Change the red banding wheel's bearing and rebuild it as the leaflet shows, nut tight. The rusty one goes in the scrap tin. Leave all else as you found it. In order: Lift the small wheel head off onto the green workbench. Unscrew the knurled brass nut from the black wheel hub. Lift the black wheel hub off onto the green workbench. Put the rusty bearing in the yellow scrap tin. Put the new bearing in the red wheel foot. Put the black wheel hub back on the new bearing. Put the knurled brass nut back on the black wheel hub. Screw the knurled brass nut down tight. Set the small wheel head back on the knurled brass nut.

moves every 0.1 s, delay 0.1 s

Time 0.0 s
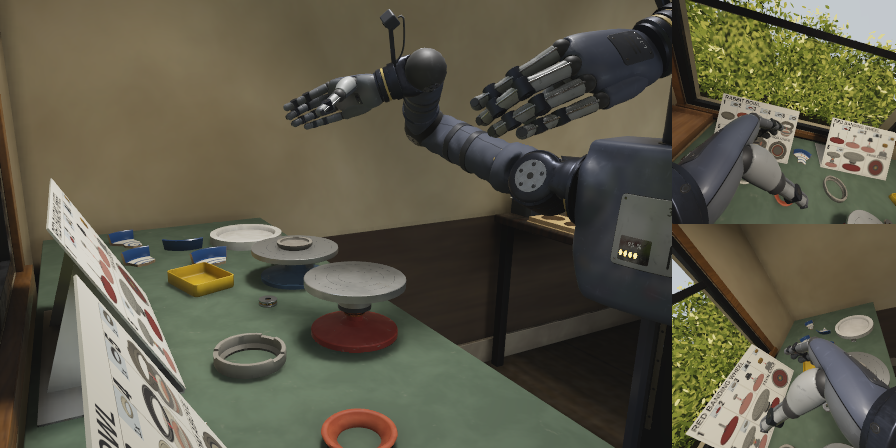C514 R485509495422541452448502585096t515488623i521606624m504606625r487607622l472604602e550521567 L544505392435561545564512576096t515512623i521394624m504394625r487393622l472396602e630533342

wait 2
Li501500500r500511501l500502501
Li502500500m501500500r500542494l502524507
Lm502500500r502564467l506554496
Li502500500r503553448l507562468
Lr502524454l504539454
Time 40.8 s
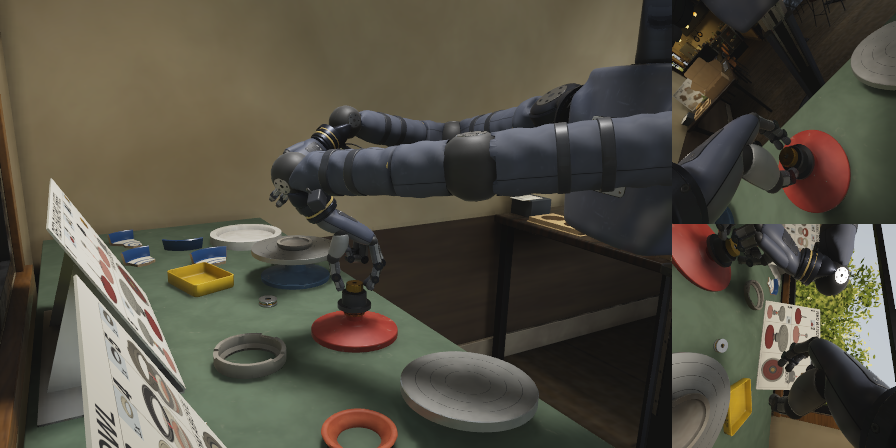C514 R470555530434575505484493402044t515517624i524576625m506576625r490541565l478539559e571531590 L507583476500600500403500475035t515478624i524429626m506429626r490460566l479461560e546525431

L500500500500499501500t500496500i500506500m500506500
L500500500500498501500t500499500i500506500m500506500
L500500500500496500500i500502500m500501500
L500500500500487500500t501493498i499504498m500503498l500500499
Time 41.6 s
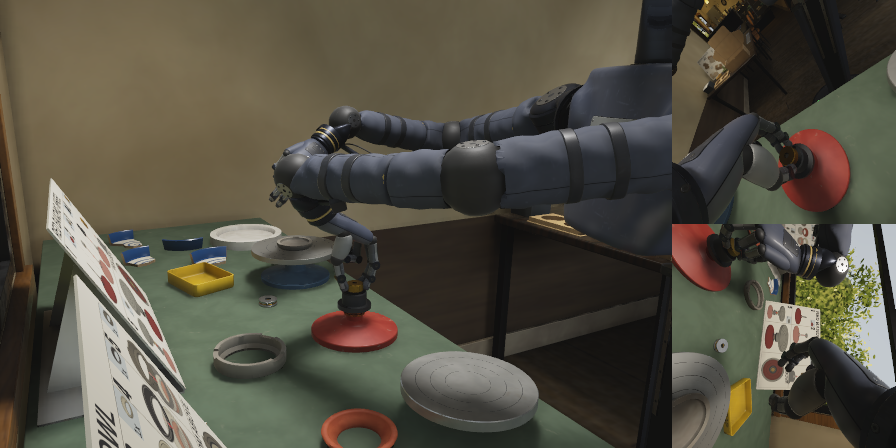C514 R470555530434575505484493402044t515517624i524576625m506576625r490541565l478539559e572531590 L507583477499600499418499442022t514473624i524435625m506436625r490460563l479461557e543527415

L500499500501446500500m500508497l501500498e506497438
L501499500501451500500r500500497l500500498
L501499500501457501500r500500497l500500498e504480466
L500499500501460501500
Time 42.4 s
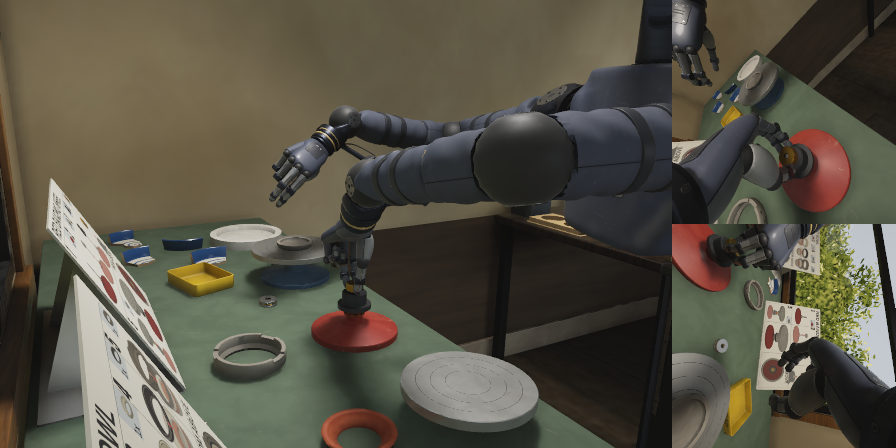C514 R470555530434575505484493402044t515517624i524576625m506576625r490541565l478539559e571531590 L507583476499600499535500406022t514473624i524436625m507436625r490459557l479459552e545515383

L501500501500464500500e501525501
L501499500500461500500
L501499501500454500500i499509497r500498499l500500499
L501499501500448500500
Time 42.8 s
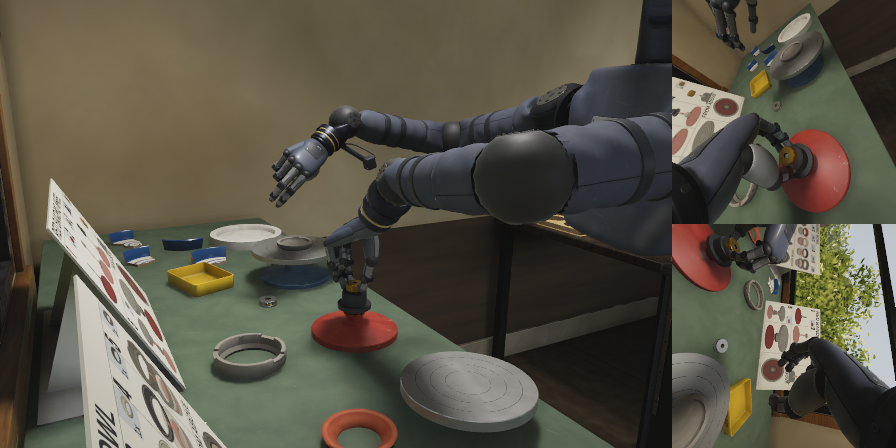C514 R470555530434575505484493401044t515517624i524576625m506576625r490541565l478539559e571531590 L507583476500600500578500437022t514472624i524435626m507436625r490459557l478458552e545521383

L501499501500445500500
L500499501499445500500
L500499502499445500500e497511552
L500499502499445500500t505483495
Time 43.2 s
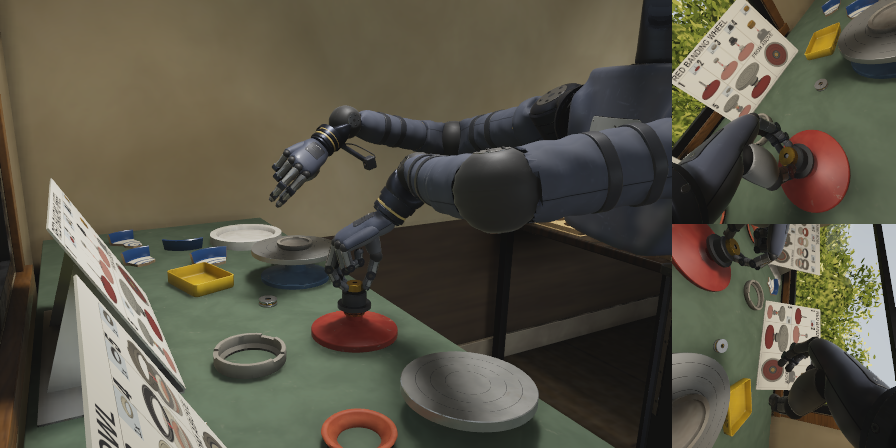C514 R470555530434575505484493401044t515517624i524576625m506576625r490541565l478539559e571531590 L507583476500600501599500510022t514473624i524436625m507436625r490457556l478459551e543527398

L500499501499445500500e504511551
L501499501499450500500e504500546
L501499501499470500500
hold
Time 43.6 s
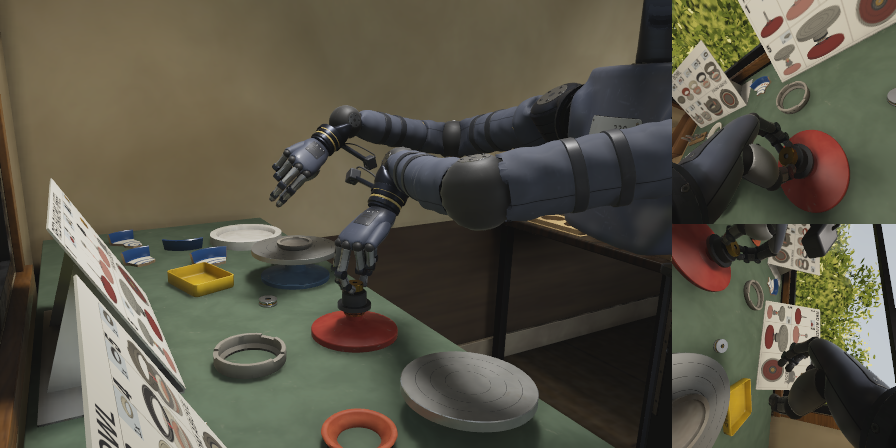C514 R470555530434575505484493402044t515517624i524576625m506576625r490541565l478539559e571531590 L507583476499600501563500577021t513473624i524436625m507436625r490457556l478459551e544530418

L500499501499498499500t506484495m499508497
hold
hold
L500499501500502500500t504489497i498506498m500505498
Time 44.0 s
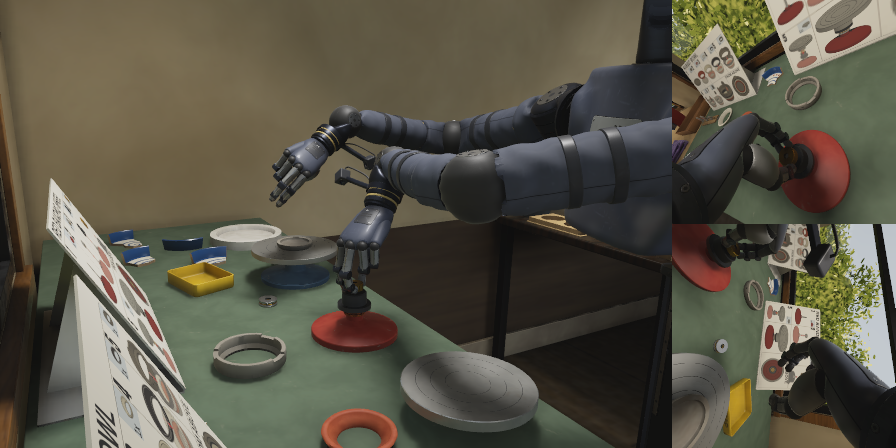C514 R470555530434575505484493401044t515517624i524576625m506576625r490541565l478539559e572531590 L507583476499600500556500583021t514472624i524436625m506436625r490457556l478459551e544530421

L500499501500504500500t501497500i500502500m500502500
L500499501500510499500t500501500i500499500m500499500
L500499501499519499500t500502500i501498500m500498500e497493486
L500500501499534499500t500503500i500497500m501497500
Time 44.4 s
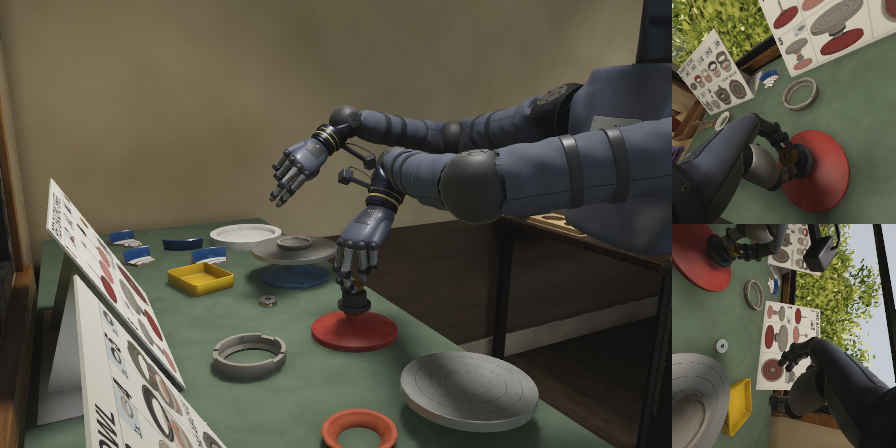C514 R470555530434575505484493402044t515517624i524576625m506576625r490541565l478539559e572531590 L507583476499600500562500579024t514474624i524435626m505435626r490457556l478459551e544529419

L500500500500546499500t500504500i500495500m501495500
L501500499500552499500t500505500i500495500m501494499r500501502l500501501e499497452
L501500498500554500500t501503500i499496500r500502506l501502505
L501500499500554500500m500498500r500502504
